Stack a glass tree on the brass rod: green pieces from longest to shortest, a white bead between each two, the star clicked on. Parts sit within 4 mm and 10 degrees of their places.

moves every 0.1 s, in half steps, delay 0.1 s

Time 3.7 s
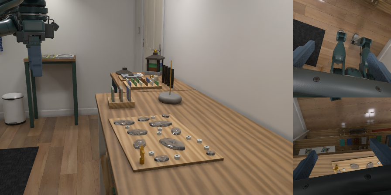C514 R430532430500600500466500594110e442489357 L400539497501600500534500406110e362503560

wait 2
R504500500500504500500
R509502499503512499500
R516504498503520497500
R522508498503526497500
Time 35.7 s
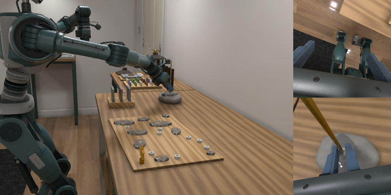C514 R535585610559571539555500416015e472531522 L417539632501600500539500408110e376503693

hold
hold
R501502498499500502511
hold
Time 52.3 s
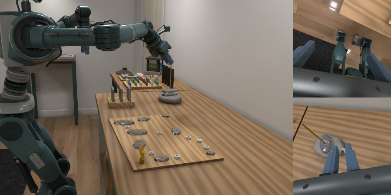C514 R530542580557571541559500419015e468511486 L417539632501600500539500408110e376502693

R517478599501504498500
R515490597501504498500
R512502582
R508508566500502500500
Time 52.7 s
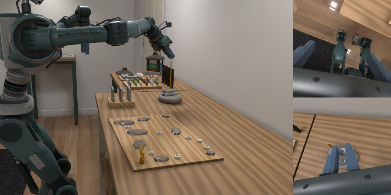C514 R534538601559571539556500417015e473508507 L417539632501600500539500408110e376503693

R507512542
R505512526
R502508512
hold
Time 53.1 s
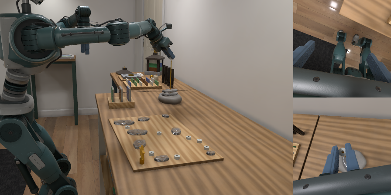C514 R535540609559571539555500417015e474509519 L417539632501600500539500408110e376503693

hold
R502502501
R503506503
R502508505
R501510503
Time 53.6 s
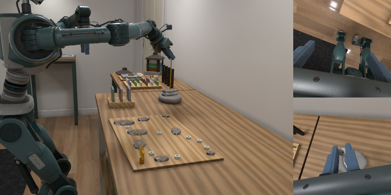C514 R535541610559571539555500417015e474509519 L417539632501600500539500408110e376503693

R500516500
R498526499
R498548499
R500570500
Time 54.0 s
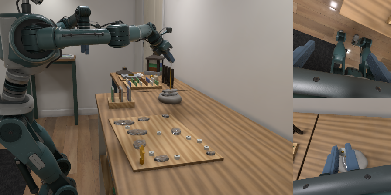C514 R535545610559571539555500417015e474511520 L417539632501600500539500408110e376503693

R500584500
R501588498
R501592498e498538506
R500590500e496534505
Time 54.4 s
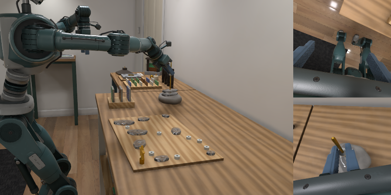C514 R535564610559571539555500417015e474519519 L417539632501600500539500408110e376503693

R498580499
R498568499
R500542500
R498524499
